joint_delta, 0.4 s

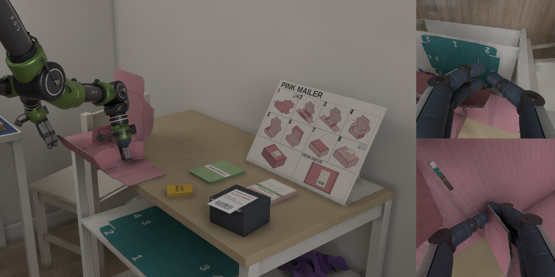R joints -25 22 54 -19 -86 -35, 573 -14 819, 29 26 -92, 35 87 35, 0, tips 0 -3 141, 12 9 147, -12 9 147. L joints 10 -11 95 -20 -67 -96, 432 269 825, 21 -32 -92, 13 95 -30, 3, tips 0 11 146, 12 -10 147, -12 -9 147. Torso joints 756. Base. Camera -295 -1386 1481, 63 70 -35, 74 -67 0

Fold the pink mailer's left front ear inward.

R499511467499514506501t500512495i500482492m500484494 L491597437529427478500t500501500i500500500m500500500 B500500500
